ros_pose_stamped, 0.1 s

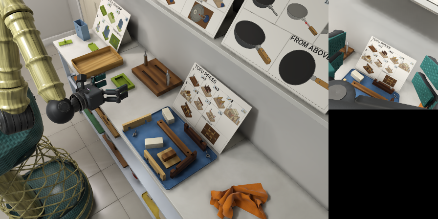R 406 -518 507, 98 10 -18, 12 -98 12, 112. Base. Camera 33 -1204 1187, 45 51 -73, 74 -67 -1
pose: {position: {x: 0.4056, y: -0.5177, z: 0.5071}, orientation: {x: 0.762, y: 0.087, z: 0.642, w: 0.006}}
gripper: {position: 0.1119}
base: {forward: 0.0000, left: 0.0000, turn_left: 0.000}

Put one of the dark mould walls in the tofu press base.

pose: {position: {x: 0.4058, y: -0.5173, z: 0.5073}, orientation: {x: 0.762, y: 0.087, z: 0.642, w: 0.007}}
base: {forward: 0.0000, left: 0.0000, turn_left: -0.026}
